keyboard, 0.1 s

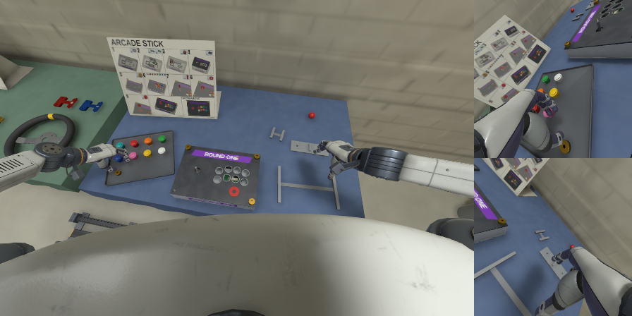R 319 566 282, -1 100 0, -19 0 98, 95, tips 15 -9 124, 23 101 126, 6 102 126, -10 40 66, -21 39 60. L -496 657 321, 0 100 0, -62 0 -78, 38, tips 14 -20 124, 24 -73 125, 6 -73 125, -10 -40 66, -21 -39 60. Base. Head -3 62. Camera 729, 0 88 47, 100 0 0

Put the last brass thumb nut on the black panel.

R> x1 L> a6 f7 s2
